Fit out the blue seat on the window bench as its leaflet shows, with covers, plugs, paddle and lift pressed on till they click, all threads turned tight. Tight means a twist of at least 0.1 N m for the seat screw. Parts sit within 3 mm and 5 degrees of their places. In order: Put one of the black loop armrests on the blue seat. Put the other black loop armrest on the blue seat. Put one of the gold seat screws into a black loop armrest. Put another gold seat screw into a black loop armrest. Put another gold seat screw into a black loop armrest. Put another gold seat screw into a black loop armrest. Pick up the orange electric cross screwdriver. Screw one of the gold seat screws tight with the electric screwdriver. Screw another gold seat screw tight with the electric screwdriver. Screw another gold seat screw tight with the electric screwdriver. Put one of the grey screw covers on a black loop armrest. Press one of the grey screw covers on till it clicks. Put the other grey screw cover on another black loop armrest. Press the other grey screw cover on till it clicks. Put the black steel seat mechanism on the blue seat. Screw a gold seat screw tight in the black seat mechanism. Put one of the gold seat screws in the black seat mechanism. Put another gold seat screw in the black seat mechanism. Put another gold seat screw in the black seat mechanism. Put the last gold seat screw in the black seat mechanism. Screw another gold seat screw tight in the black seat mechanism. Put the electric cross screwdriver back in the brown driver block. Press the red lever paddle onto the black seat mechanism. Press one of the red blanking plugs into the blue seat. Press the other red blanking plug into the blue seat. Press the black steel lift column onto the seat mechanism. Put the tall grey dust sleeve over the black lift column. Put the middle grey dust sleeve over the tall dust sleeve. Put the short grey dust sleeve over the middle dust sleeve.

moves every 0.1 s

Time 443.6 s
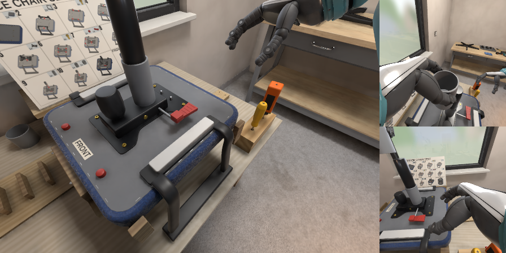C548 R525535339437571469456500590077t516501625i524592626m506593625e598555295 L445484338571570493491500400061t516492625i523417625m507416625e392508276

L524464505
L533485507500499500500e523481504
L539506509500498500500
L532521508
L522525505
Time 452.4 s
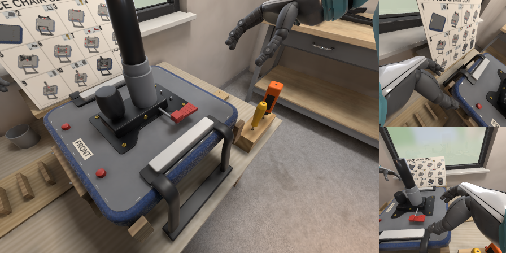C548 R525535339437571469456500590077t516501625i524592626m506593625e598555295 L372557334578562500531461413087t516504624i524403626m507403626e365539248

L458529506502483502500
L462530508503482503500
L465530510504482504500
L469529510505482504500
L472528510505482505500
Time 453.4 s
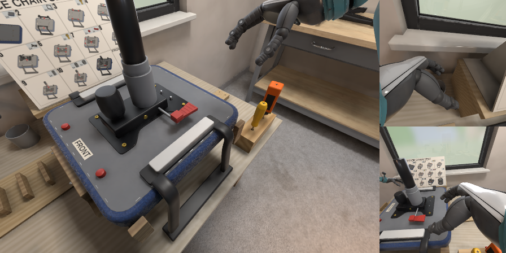C548 R525535339437571469456500590077t516501625i524592626m506593625e598555295 L340587347549569553583482447087t516504624i524403626m507403626e363548240

L484524511504483508500
L485524512504483508500
L486523512503484508500
L487525511503485508500
L489528509502487507500e509514515
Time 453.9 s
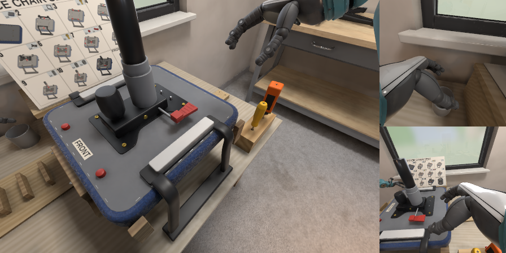C548 R525535339437571469456500590077t516501625i524592626m506593625e598555295 L332600353522571567596498471087t516504624i524403626m507403626e365553244

L493524506502491504500
L497518502
L500511500
hold
hold
hold
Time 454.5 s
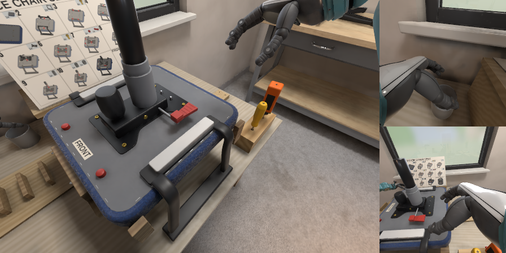C548 R525535339437571469456500590077t516501625i524592626m506593625e598555295 L330606354516570569597500477087t516504624i524403626m507403626e368557247

L503507499499501500500t499504500i500495500m499495500
L506515498
L506523499499500500500
L504527500499500500500
L501525500
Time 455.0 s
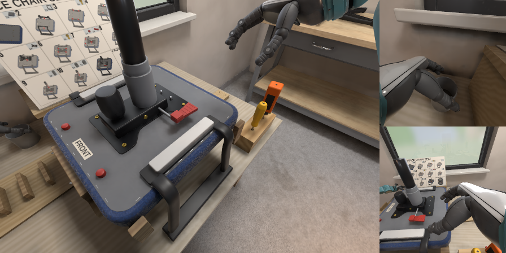C548 R525535339437571469456500590077t516501625i524592626m506593625e598555295 L333615354517571568597500476095t515508624i524397625m506398626e369561248

L500520499
L500513499
L500508500
L500504500
hold
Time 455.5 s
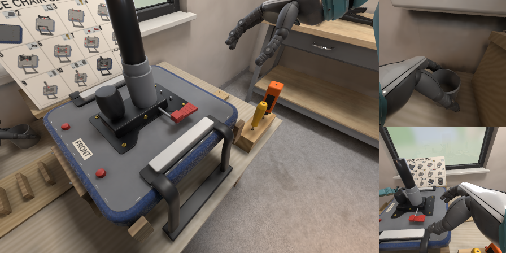C548 R525535339437571469456500590077t516501625i524592626m506593625e598555295 L333622354517571568597500476095t515508624i524398625m506398626e372564250

hold
hold
Lt501495500i500503500m500504499
hold
Lt500496500i500503500m500504500
Lt500496500i500504500m500506501
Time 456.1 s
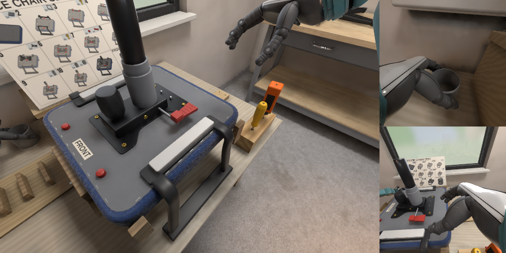C548 R525535339437571469456500590077t516501625i524592626m506593625e598555295 L333622354517571568597500476086t515503624i524402626m506403625e372565250

Lt500495500i500504500m500506500
Li500503500
Lt500496500i500503500m500505500
Lt500496500i500503500m500505500
Lt500496500i500503500m500501500
Lt500501500i500503500m500499500
Li500503500
Li500503500
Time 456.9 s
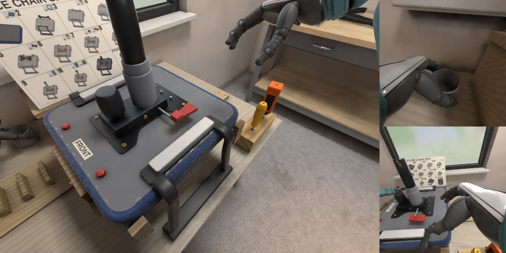C548 R525535339437571469456500590077t516501625i524592626m506593625e598555295 L333622354517571568597500476074t515498624i524410626m506408625e372565250

Li500504500
Li500499500
Lt500493500i500501500m500503500
Lt500486500i500504500m500506499
Lt500483500i499507500m500508499
Li499507500
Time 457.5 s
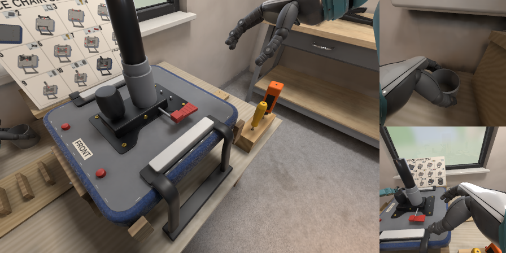C548 R525535339437571469456500590077t516501625i524592626m506593625e598555295 L333622354517571568597500476070t515496624i524411626m506410625e372565250

L500498500t501484500i499509500m500510500
L500494500
L500489500
L500485500t501483499i500508500m500509499
L501478499
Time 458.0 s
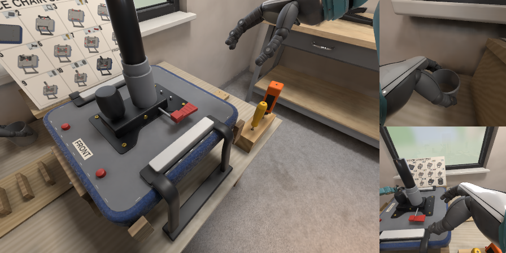C548 R525535339437571469456500590077t516501625i524592626m506593625e598555295 L333617354517571568597500476070t515496624i524412625m506410625e370563249

L503469497500501500500e489482487
L509462491500503500500e485477479
L518461482500506500500e483475469
L525461478500508500500e484474464
L528460477500509500500
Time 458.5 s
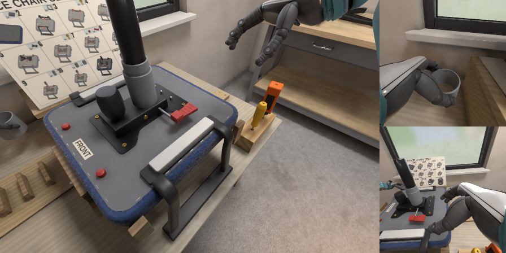C548 R525535339437571469456500590077t516501625i524592626m506593625e598555295 L341597346522571567595501468070t515496624i524412625m506411625e363551237

L530460479500509499500
L531460480500510499500
L531460482500510500500
L532460484500509500500
L533460486500509500500
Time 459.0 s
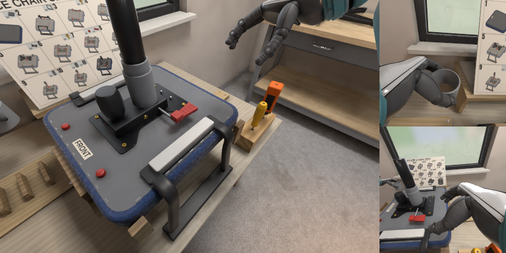C548 R525535339437571469456500590077t516501625i524592626m506593625e598555295 L358576336532571563589501454070t515496624i524412625m506411625e359540222

L534459488500509499500
L534459489500509499500
L534459491500510500500
L535460492499510500500
L536460494499509500500
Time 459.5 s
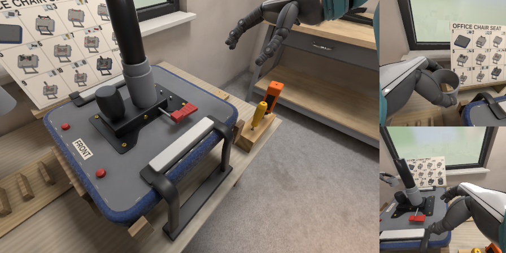C548 R525535339437571469456500590077t516501625i524592626m506593625e598555295 L376555330542572556580500440070t515496624i524412625m506411625e359535218

L536461496500509499500
L536461497500509499500
L537461498500509500500
L538461500500509500500e501500527
L537461501500509500500
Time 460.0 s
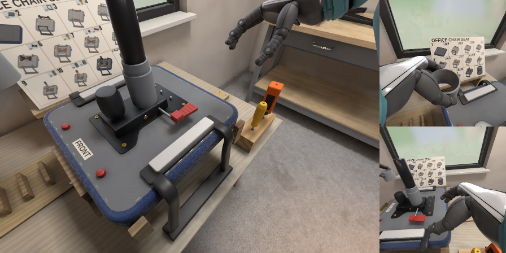C548 R525535339437571469456500590077t516501625i524592626m506593625e598555295 L396534329550571549570500428070t515496624i524412625m506411625e360536228

L537462502500509500500
L538463504500509500500
L539463505500508500500
L539463506500508500500
L539464507500509499500
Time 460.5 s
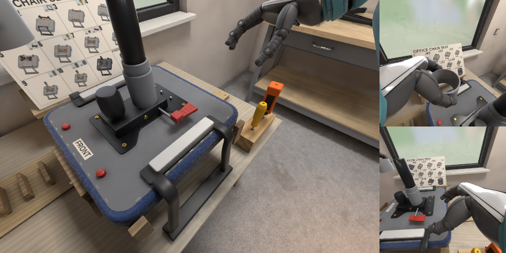C548 R525535339437571469456500590077t516501625i524592626m506593625e598555295 L416515331557572540558500418070t515496624i524412625m506411625e365532249

L540465509500509499500
L540466509501508500500e523475534
L541467510501508500500
L541467511501509500500
L541468513500509500500
